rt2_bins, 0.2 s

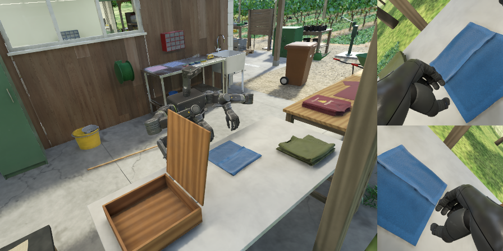R 436 -119 153, 1 0 -100, 99 12 1, 26, tips 15 26 124, 21 67 125, 4 67 125, -12 67 121, -28 69 109. L 435 103 152, 0 0 -100, -99 17 0, 25, tips 15 -27 124, 21 -67 126, 4 -67 125, -13 -67 122, -28 -69 110. Base. Camera 1470 -966 982, -73 49 -47, 59 80 -9

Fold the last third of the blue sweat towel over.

0 124 128 121 128 126 128 169 128 125 128 128 131 128 128 132 128 128 132 128 128 132 127 124 129 121 128 128 128 170 128 132 128 128 125 128 128 124 128 128 124 128 128 124 128 128 128 128
